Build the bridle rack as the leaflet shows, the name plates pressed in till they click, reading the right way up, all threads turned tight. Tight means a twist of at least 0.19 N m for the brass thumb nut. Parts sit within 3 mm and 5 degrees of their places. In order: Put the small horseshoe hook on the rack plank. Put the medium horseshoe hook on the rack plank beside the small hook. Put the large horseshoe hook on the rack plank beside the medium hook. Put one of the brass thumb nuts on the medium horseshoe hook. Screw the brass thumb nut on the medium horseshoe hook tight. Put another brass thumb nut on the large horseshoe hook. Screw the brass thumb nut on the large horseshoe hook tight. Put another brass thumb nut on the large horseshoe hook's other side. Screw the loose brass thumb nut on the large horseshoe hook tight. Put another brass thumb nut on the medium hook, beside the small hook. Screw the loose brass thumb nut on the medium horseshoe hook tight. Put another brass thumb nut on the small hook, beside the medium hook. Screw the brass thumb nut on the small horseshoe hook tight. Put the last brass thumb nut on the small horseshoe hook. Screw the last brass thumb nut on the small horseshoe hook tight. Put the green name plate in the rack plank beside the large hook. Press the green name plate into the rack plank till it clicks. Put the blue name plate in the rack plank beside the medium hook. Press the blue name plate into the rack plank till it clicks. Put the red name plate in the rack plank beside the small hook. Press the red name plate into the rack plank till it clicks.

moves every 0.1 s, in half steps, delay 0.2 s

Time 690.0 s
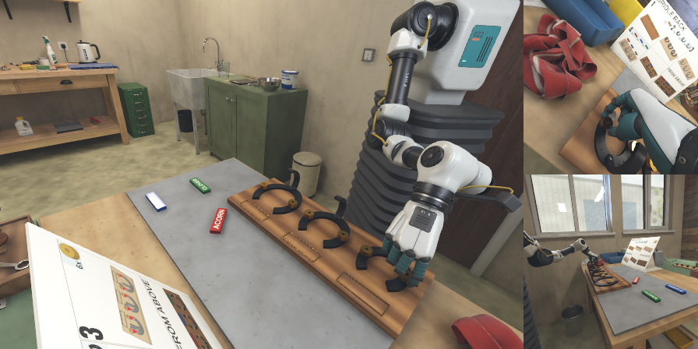C530 R577599330500600500437500422001t502536625i527559626m507544571r490542562l479541556e602565429

Rt511505498i494493496
Rt511506498i495492497
Rt511507498i495491497
hold
Rt505498500i497500500
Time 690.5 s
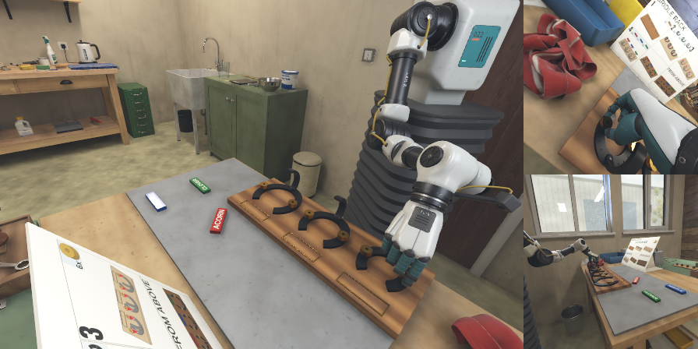C530 R576599331500600500437500422007t509532625i520562626m507544571r490542562l479541556e602565429

Rt503496500i498503500
Rt503494500i499505500
Rt499496500i501504500
Rt492499500i507501500
Rt486504500i513496500
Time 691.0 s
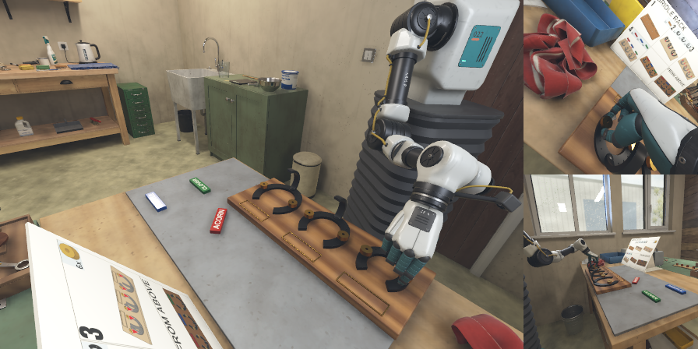C530 R577599331500600500437500422012t514528625i515565626m507544571r490542562l479541556e602565429

Rt485508500i514493500
Rt491509499i509492499
Rt500509499i501491498
Rt506510499i495490498
Rt508509499i493489497
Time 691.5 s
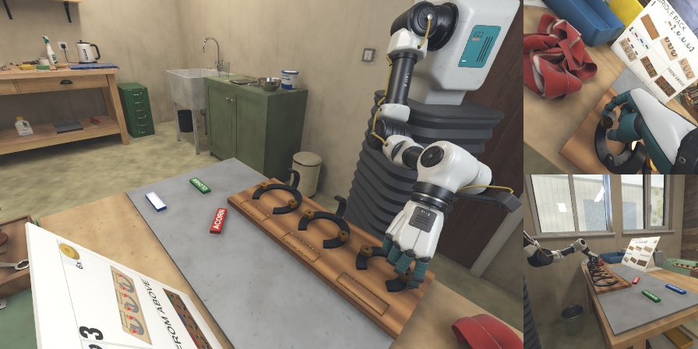C530 R577599331500600500437500422007t499531625i530561626m507544571r490542562l479541556e602565429

Rt508505500i494492498
Rt508504500
Rt509504499i495493497
Rt510504499i494493497
Rt510504498i493493496
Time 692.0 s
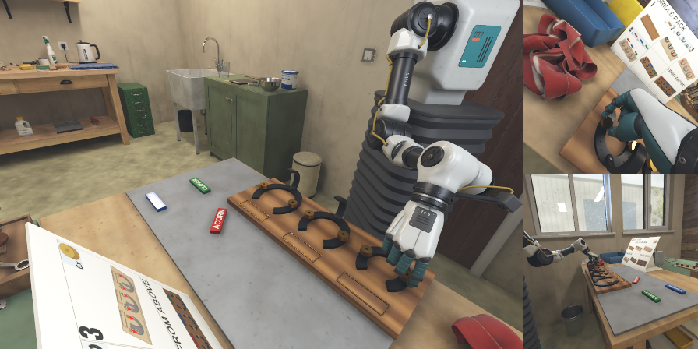C530 R577599330500600500437500422001t502536625i527559626m507544571r490542562l479541556e602565429

Rt511505498i494492496
Rt511506498i495491497
R504496502t510507498i496491498
Rt509508498
Rt504497500i498502500
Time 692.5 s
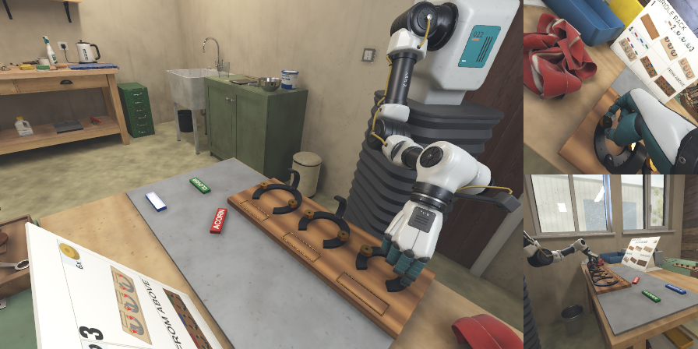C530 R576599331500600500437500422006t508532624i519562625m507544571r490542562l479541556e602565429

Rt503494500i499505500
Rt502494500
Rt495497500i505503499
Rt488502500i511498500
Rt484506500i514494500
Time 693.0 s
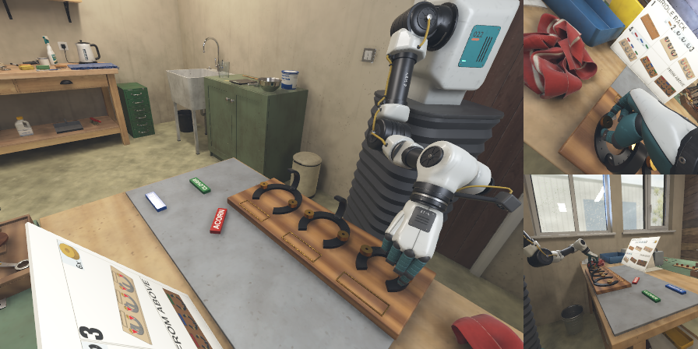C530 R577599331500600500437500422014t515526624i515566626m507544571r490542562l479541556e602565429

Rt488508500i511492500
Rt496509500i504492499
Rt504510499i497491498
Rt509511499i494489497
Rt509506500i494491498
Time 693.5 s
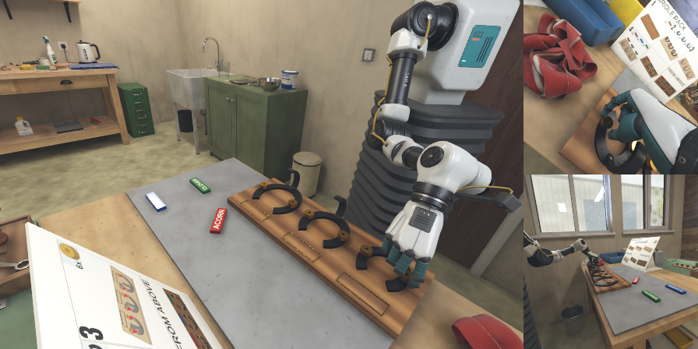C530 R577599331500600500437500422005t498532625i531560626m507544571r490542562l479541556e602565429

Rt508504500i495492498
Rt509503499i495493497
Rt509504499i494493497
Rt510504498i494492496
Rt510505498i493492496
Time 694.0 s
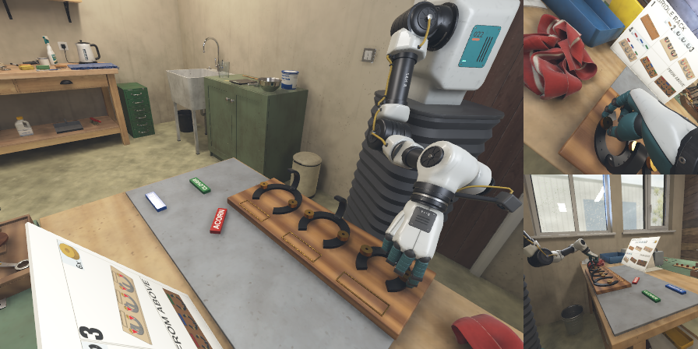C530 R577599330500600500437500422002t503535625i527560626m507544571r490542562l479541556e602565429

Rt510507498i494491497
Rt510508498i495491497
hold
Rt504499500i498500500
Rt502496500i499503500
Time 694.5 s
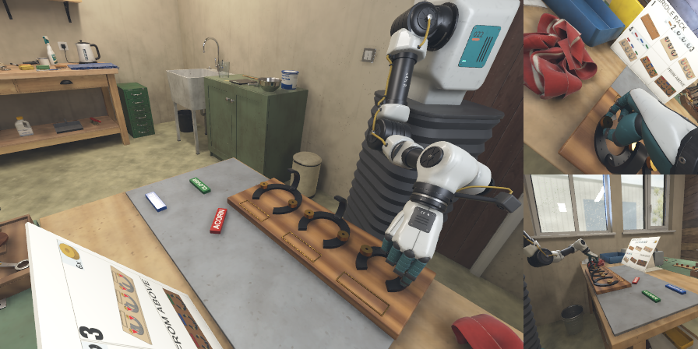C530 R577599331500600500437500422008t512530625i517563626m507544571r490542562l479541556e602565429

Rt501495500i499505500
Rt497497499i502503499
Rt490500500i508500500
Rt485505500i513496500
Rt485508500i513493500
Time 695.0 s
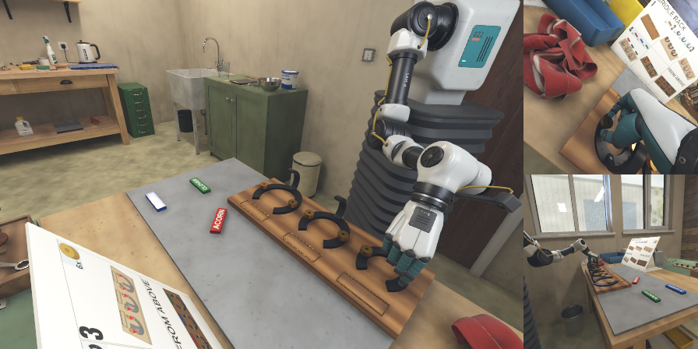C530 R577599331500600500437500422015t515525625i515567626m507544571r490542562l479541556e602565429

Rt493508499i507492499
Rt502509500i500491499
Rt508510499i495490498
Rt508509499i494490497
Rt508504500i495493498
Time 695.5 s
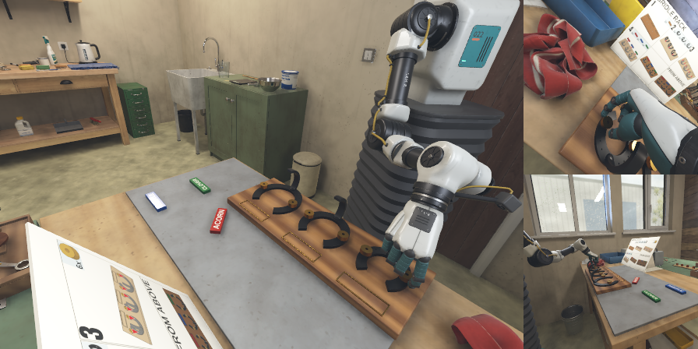C530 R577599331500600500437500422002t499534625i530559625m507544571r490542562l479541556e602565429

Rt508504500i495493498
Rt509504499i495494497
Rt510504498i494493497
Rt510505498i493493497
Rt510506498i493492497
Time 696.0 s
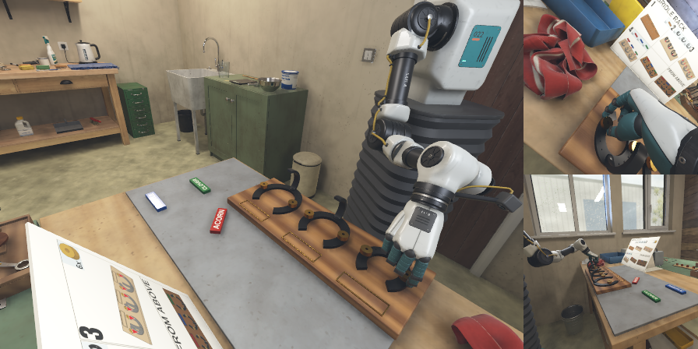C530 R577599330500600500437500422002t504535625i526559626m507544571r490542562l479541556e602565429

Rt510508498i494492497
Rt509510497
hold
Rt503498499i499503500
Rt502495500i499505500
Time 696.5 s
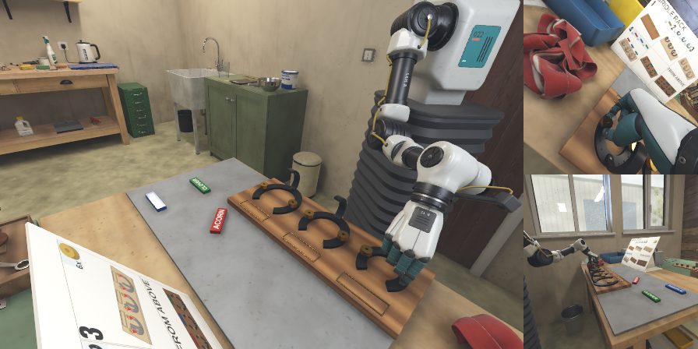C530 R577600331500600500437500422009t512529625i516562626m507544571r490542562l479541556e602565429

Rt500496500i500505500
Rt494498500i506502500
Rt487503500i512498500
Rt485507500i515493500
Rt490509500i510492500
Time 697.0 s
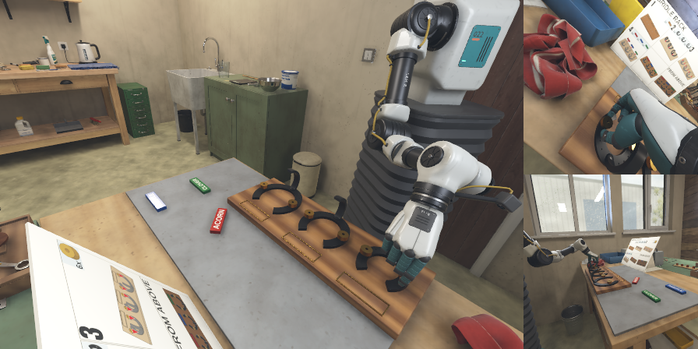C530 R577599331500600500437500422016t513525625i516567626m507544571r490542562l479541556e602565429

Rt498509500i502491499
Rt506510499i496490498
Rt508510499i493490497
Rt508505500i494492498
Rt508504500
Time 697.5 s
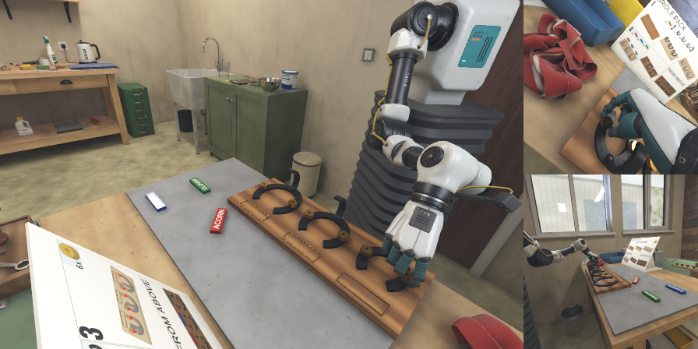C530 R577599331500600500437500422001t501536625i530558626m507544571r490542562l479541556e602565429

Rt509504499i495493497
Rt510504499i495493497
Rt511505498i494493496
Rt512505498i494493497
Rt512506498i494492497
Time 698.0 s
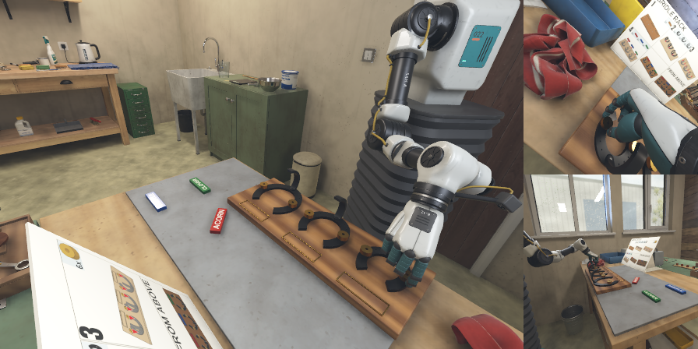C530 R577599330500600500437500422003t503534625i525560626m507544571r490542562l479541556e602565429

Rt512507498i495492497
Rt511508498
Rt508497501i498502500
Rt507493501i499505500
Ri499506500
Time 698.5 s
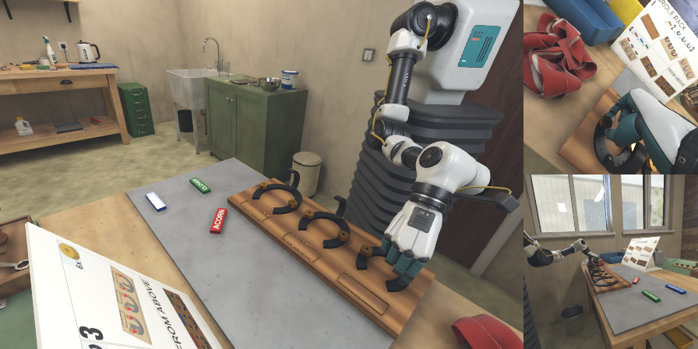C530 R576600331500600500437500422006t509532624i516562626m507544571r490542562l479541556e602565429

Rt497496500i503503500
R502498500t489501500i509499500
Rt485505500i514494500
Rt487508500i513492500
Rt494509499i506492499
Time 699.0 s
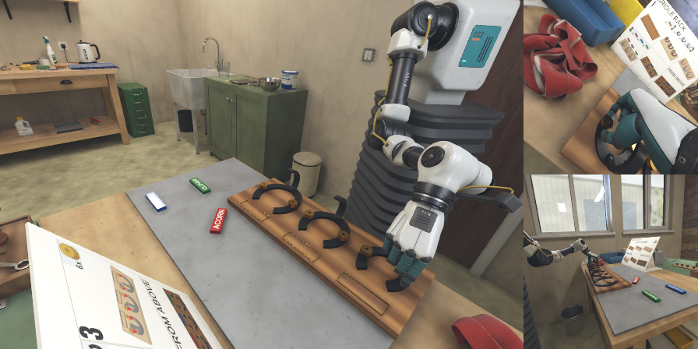C530 R577599331500600500437500422016t511525625i519567626m507544571r490542562l479541556e602565429

Rt502510499i498491498
Rt508511499i494490497
Rt509506500i494492498
Rt508504500
Rt509503500i495493498
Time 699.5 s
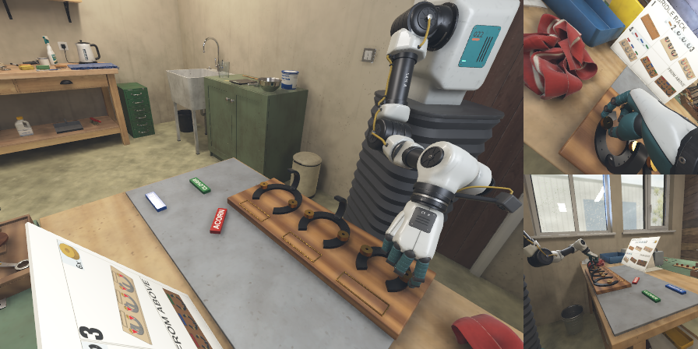C530 R577600330500600500437500422000t501537624i529557625m507544571r490542562l479541556e602565429

Rt510503499i495494497
Rt511503499i494494497
Rt512504499i493494497
Rt512505498i493493497
Rt513506498i494492497
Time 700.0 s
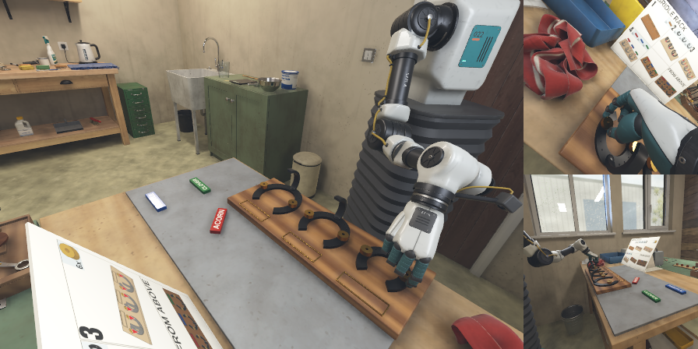C530 R577600330500600500437500422003t504534624i525560626m507544571r490542562l479541556e602565429

Rt512508498
Rt507507499
Rt506502499i500497499
Rt505495500i499504500
Rt506493500i499507500
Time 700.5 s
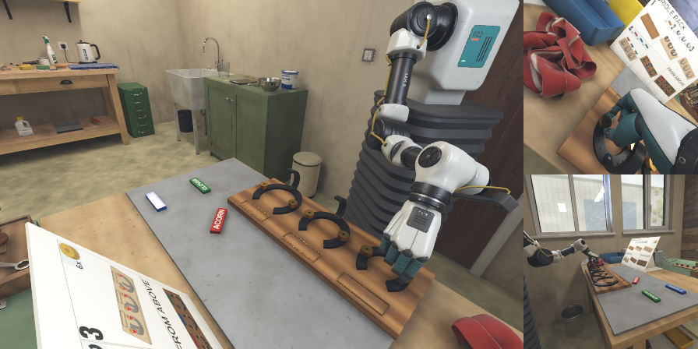C530 R576600331500600500437500422006t510532624i516561625m507544571r490542562l479541556e602565429

Rt504494500
Rt501497500
hold
Rt498500500
Rt500501500
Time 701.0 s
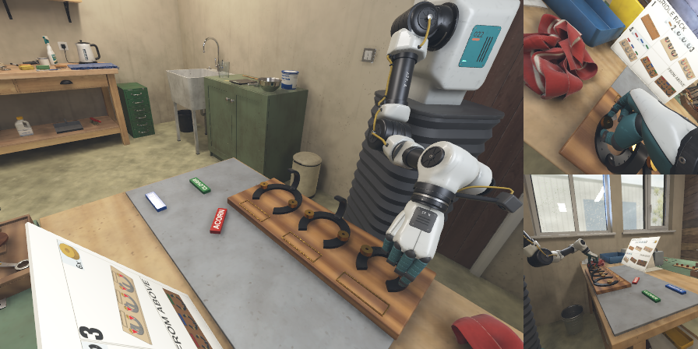C530 R577600331500600500437500422017t515524624i515568625m507544571r490542562l479541556e602565429

Rm500500502r500500502l500500502
Rm499499503
Rt500498500i500502500m499499503
R504496500500494502500r500500502l500499501
R506496498504486506500r500499501
R506496496507470512500l500499501
R506496498509456518500r500499501
R506496500509450520500
